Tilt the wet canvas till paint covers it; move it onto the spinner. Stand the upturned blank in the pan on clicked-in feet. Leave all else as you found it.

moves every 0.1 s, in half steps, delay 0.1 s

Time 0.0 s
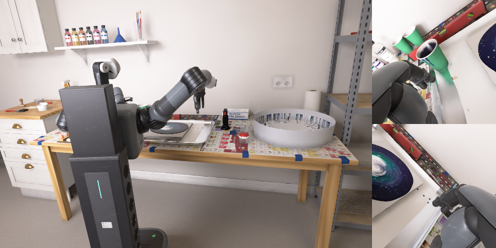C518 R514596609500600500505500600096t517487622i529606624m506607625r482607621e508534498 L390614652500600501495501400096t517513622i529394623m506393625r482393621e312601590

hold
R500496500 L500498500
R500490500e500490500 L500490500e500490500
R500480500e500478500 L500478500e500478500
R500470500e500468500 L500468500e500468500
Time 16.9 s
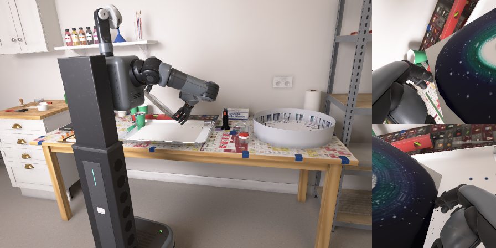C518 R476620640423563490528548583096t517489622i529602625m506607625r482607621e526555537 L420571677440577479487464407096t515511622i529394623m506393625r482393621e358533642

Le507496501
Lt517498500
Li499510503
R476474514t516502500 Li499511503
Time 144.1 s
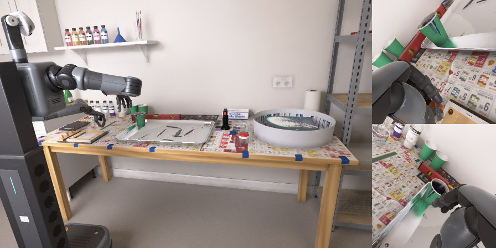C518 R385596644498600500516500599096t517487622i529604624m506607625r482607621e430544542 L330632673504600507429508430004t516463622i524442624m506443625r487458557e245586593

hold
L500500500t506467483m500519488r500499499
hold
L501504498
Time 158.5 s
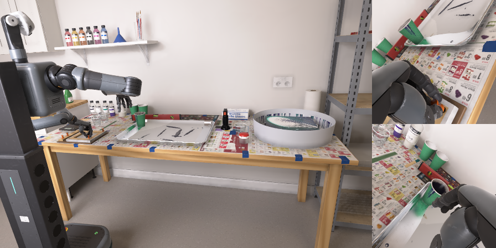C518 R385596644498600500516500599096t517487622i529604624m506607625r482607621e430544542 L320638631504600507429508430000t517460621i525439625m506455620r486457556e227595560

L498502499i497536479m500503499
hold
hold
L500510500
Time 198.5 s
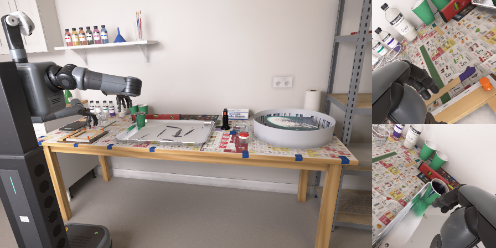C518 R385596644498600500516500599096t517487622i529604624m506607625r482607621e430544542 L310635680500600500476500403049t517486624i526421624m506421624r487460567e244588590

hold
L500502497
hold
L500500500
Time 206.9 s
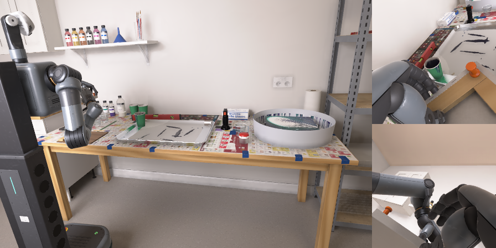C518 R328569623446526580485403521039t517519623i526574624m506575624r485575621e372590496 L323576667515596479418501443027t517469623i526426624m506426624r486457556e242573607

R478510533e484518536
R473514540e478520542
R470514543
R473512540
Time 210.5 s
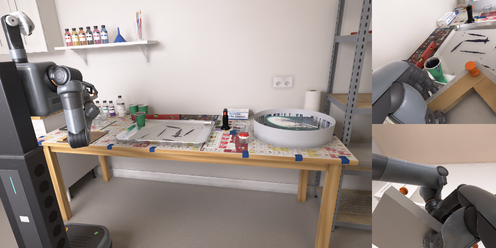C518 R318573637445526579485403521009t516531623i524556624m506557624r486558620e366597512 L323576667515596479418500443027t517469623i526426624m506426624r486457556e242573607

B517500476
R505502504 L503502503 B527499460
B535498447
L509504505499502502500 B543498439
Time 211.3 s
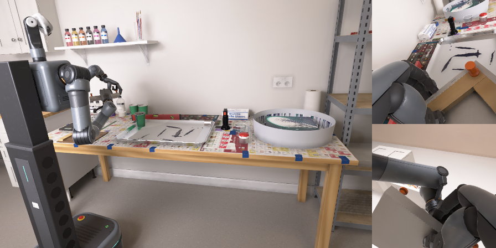C518 R356573655468526591491403525009t516531623i524556624m506557624r486557620e369597521 L368576682509596475406500467027t517469623i526426624m506426624r486457556e274573646

R503498497 B546497436
B540498447
B532498457
R494498498 L494496498 B522499469
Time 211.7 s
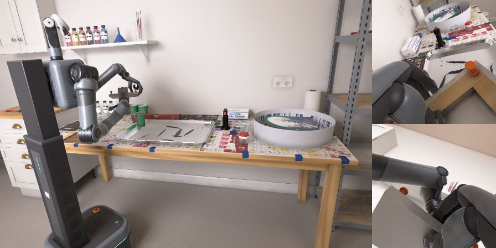C518 R387574661486526595496403526009t516531623i524556624m506557624r486557620e373597527 L405577685504596474401500486027t517469623i526426624m506427624r486457556e305573668

L493494496 B511499484
R493496496 L491494498
hold
hold
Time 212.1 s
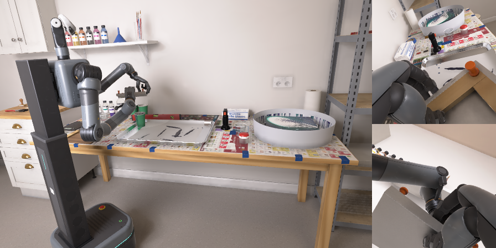C518 R396574661492526596498403526009t516531623i524556624m506557624r486558620e374597528 L415577685502596474400500493027t517469623i526426624m506427624r486457556e315573674

Lt508454472i498527491m500527489
L504502501
hold
hold
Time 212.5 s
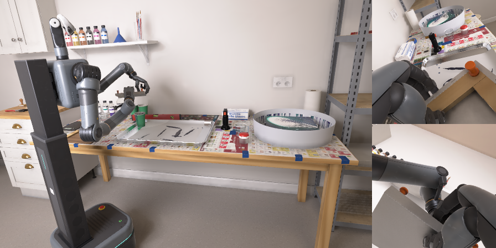C518 R395573661492526596498403526009t516531623i524556624m506557624r486558620e374597528 L414576685502596474400500492027t517469623i526426624m506427624r486457556e314573673

hold
hold
hold
R500500500 L499500502t503474490i499514497m500514496 B500500500
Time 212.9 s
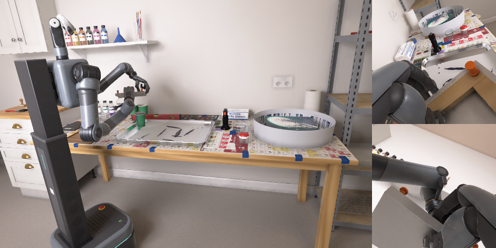C518 R395573661492526596498403526009t516531623i524556624m506557624r486558620e374597528 L414576685502596474400500492027t517469623i526426624m506427624r486457556e314573673

R499500502 L497500503502498501500t501500500i500501500m500501500
Lt500501500i500499500m500499500
Lt500501500i500498500m500499500
L500496500t500501500i500498500m500498500
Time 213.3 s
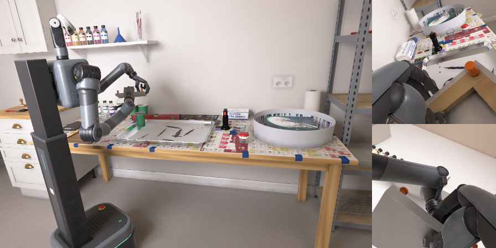C518 R395573661492526596498403526009t516531623i524556624m506557624r486558620e374597528 L414576685502597474400500491031t517472624i526425624m506425625r486457556e314573674

L499490502i500498500m500498500
L495472506t500512499i501492500m500492499r500501504
L490454512503498500500t500518499i501487500m500487499r500501505
L469442519507494501500t500516500i501490500m500490500r500501505
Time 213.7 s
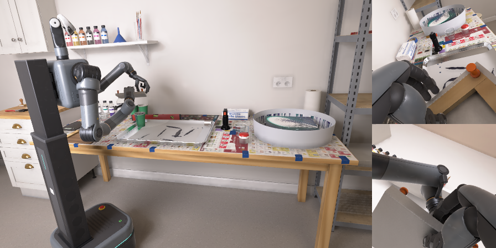C518 R395573661492526596498404526009t516531623i524556624m506557624r486557620e374597528 L414574686502597474400500491037t517475623i527421624m506422625r486458557e315572674

R501498498500500503500 L444440524512492502500i500496500m500497500r500501506
R514498496499500517500t510549470i497469482m500482490 L414444525519488502500i500501500m500502500r500501505
R529498493498500534500 L396454526522484505500i500503500m500504500r500501504
R543498489495502547500 L389462525523482506500i500504500
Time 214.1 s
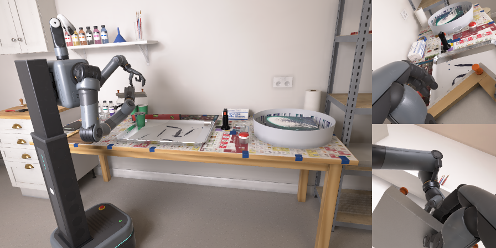C518 R397573661490527596503404527009t517531623i524556624m506557624r486557620e374597528 L402561691503599484401500485062t517491623i527411624m506413624r487459564e309569678

R551500488491502555500 L389472525522482505500t500499500i500504500r500500501e408488514
R561502486486502564500 L392492525515482504500e397494503
R565502487484502570500 L396512526507480504500
R572508485479504576500 L397526527502478501500
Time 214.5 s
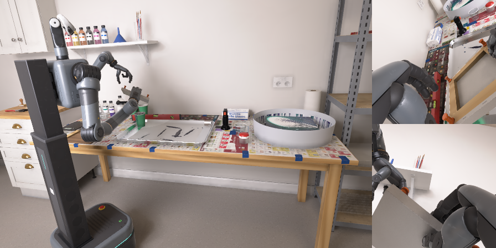C518 R407574659480528594541415534009t518531623i524557625m506556624r487556620e378596525 L378555696501600499404501472058t517490623i527416624m506416624r487460566e289568680

R577512486476504579500 L402534525499480502500
R581518484471506582500 L406536523499480502500
R582524485467506581500r500496499 L414532522500482503500
R584532486461506582500 L432524516500486503500
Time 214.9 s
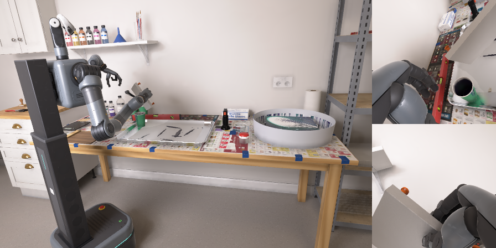C518 R423577655465529589581461544009t518531623i524557625m506556624r487556620e396591519 L356562702501600500410501457058t517490623i527416624m506416624r487460566e271574670

R585540488457506581500 L457516511499490502500
R583548488453506578500e636386493 L479510506
R579554490452506574500e627368509
R576560490451508569500e604376528
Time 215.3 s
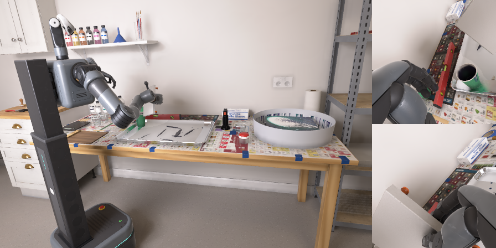C518 R441586652450531581586528543009t518531623i524557625m506556624r487556620e426571515 L346566704500600500413500450058t517490623i527416624m506416624r487460566e264577664

R578564487449510562500e573412547
R574568489449508559500e546464564
R566570492451506556500e532496578
R556572495454506550500
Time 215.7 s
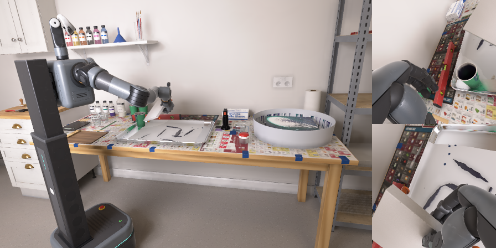C518 R457601650439533572562576517009t518531623i524557625m506556624r487556620e443553525 L346566704500600500413500450058t517490623i527416624m506416624r487460566e264576664

R551570495456506544500
R542564496462504536500
R534556497469504529500
R521544497479504516500
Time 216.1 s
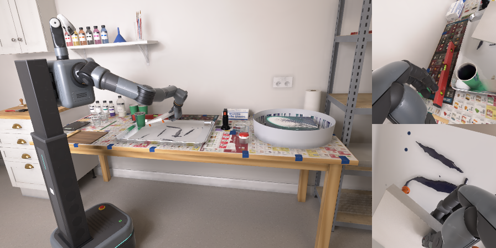C518 R468616649430533564533594487009t518531623i524557625m506556624r487556620e446556544 L346566704500600500413500450058t517490623i527416624m506416624r487460566e264576664

R508534496
R504534495
R502538494500500500500
R506536492t508548471i497468481
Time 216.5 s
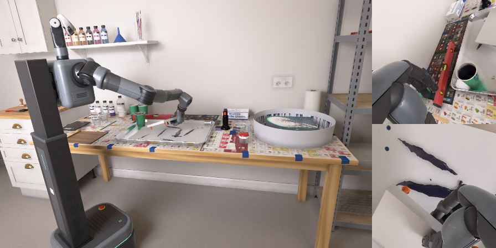C518 R471624648429534561526594477009t518531623i524557625m506556624r487556620e445558553 L346566704500600500413500450058t517490623i527416624m506416624r487460566e264576664

R512532492
R512526492
R506520492
R504512495
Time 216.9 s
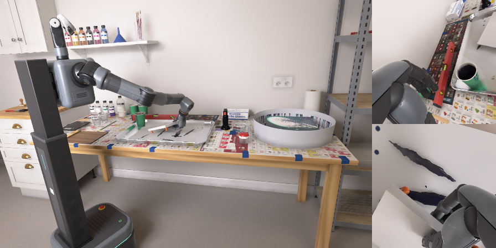C518 R473632647429534561526594478009t518531623i524556625m506556624r487556620e443561557 L346566704500600500413500450058t517490623i527416624m506416624r487460566e264576664

R503506497
hold
hold
R500500500t506544477i498472485m500485492
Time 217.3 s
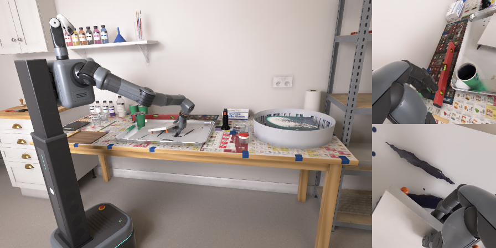C518 R473633646428534561526594478009t518531623i524556625m506556624r487557620e443561558 L346566704500600500413500450058t517490623i527416624m506416624r487460566e264576664

Rt502520494i499488495m500493497r500498499
Rt500499500i500501500m500500499r500501500
Rm500501500r500501500
Rt501499500i500502500m500501500r500501500
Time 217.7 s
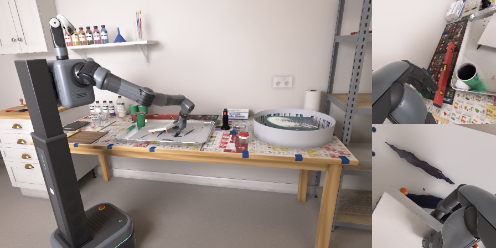C518 R473633646429534561526594478011t517530623i524557625m506557625r486558621e443561558 L346566704500600500413500450058t517490623i527416624m506416624r487460566e264576664

Rt501499500i500502500m500502500r500502500
Rt500497499i500504499m500505499r500504500
Ri501506499m500507499r499506500
Rt499500500m500505500
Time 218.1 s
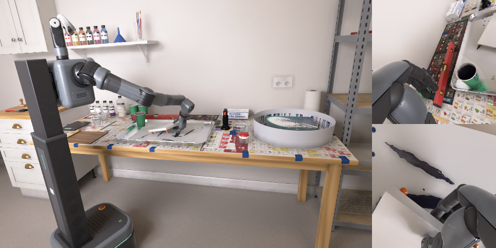C518 R473633646429534561526594478017t518527623i525561625m506561625r486560621e443561558 L346566704500600500413500450058t517490623i527416624m506416624r487460566e264576664

Ri500503500
Rt500502501
Rm500499500
Rt500501500i500499500
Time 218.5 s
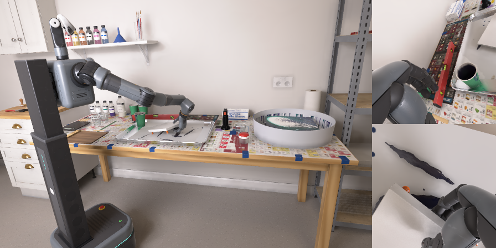C518 R473633646429534561526594478022t517527623i525566624m506566625r486565621e443561558 L346566704500600500413500450058t517490623i527416624m506416624r487460566e264576664

R500502500498500499500t500501500
R501504498498500496500
R503510497495500493500
R505518494492500491500
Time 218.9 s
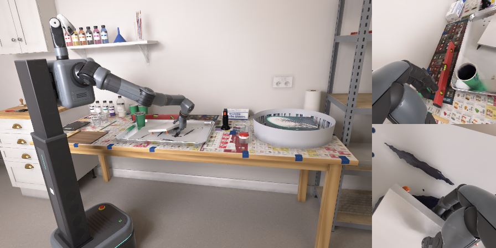C518 R474634646429535561527594477020t517528624i525565624m506565625r486565621e443561557 L346566704500600500413500450058t517490623i527416624m506416624r487460566e264576664

R507522495490500490500
R507522495490500490500
R505518497492500491500
R504514495494500492500
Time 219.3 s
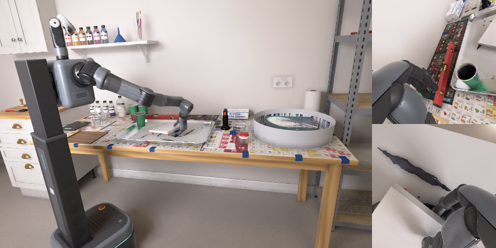C518 R475639645432544558534590471020t517528624i525565624m506565625r486566621e443561558 L346566704500600500413500450058t517490623i527416624m506416624r487460566e264576664

hold
hold
hold
R505500494
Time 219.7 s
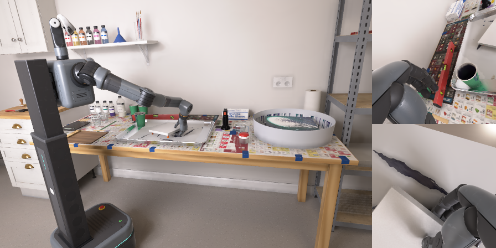C518 R476641644434548557537588469020t517528624i525565624m506565625r486566621e443562559 L346566704500600500413500450058t517490623i527416624m506416624r487460566e264576664

R513500487r500499500
R521500481
R526498478
R529492475
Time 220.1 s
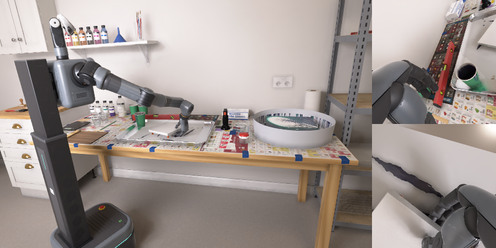C518 R477641642434548557537588469020t517528624i525565624m506565625r486566621e443561559 L346566704500600500413500450058t517490623i527416624m506416624r487460566e264576664

R526484478
R522462479
R516438484e520468467
R514422486
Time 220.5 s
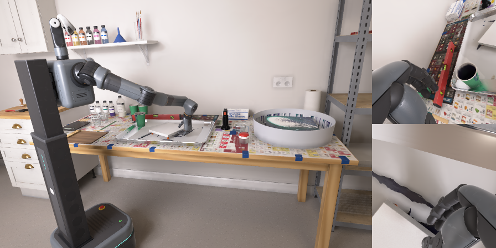C518 R484637637434548557537588469020t517528624i525565624m506565625r486565621e444559557 L346566704500600500413500450058t517490623i527416624m506416624r487460566e264576664

R513416487
R513416487
R512420489
R510434490
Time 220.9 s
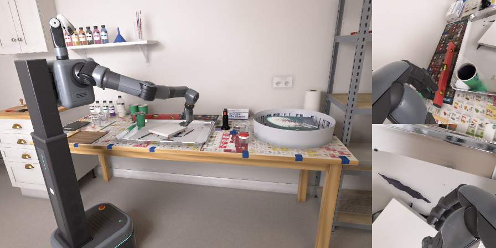C518 R487619634434549557537587468020t517528624i525565624m506565625r486565621e448551549 L346566704500600500413500450058t517490623i527416624m506416624r487460566e264577664

R508452494
R503474497
hold
hold
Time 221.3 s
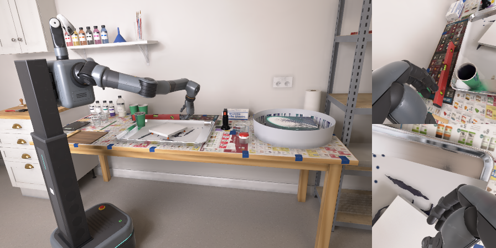C518 R489608633434549557537587468020t517528624i525565624m506565625r486565621e450547546 L346566704500600500413500450058t517490623i527416624m506416624r487460566e264576664

hold
hold
R500500500
hold
